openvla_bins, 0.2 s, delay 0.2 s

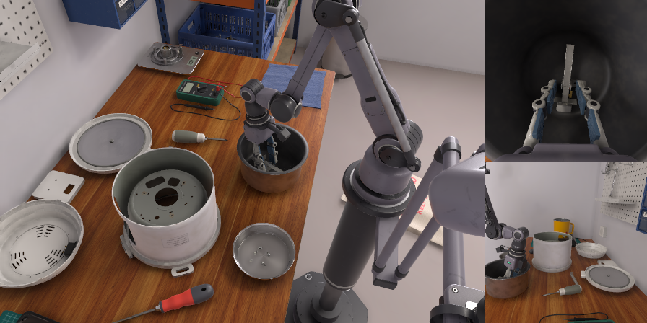R 71 0 1120, 20 75 63, -70 56 -45, 36. Camera 868, 0 -66 -75

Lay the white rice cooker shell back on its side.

128 120 119 128 128 128 87
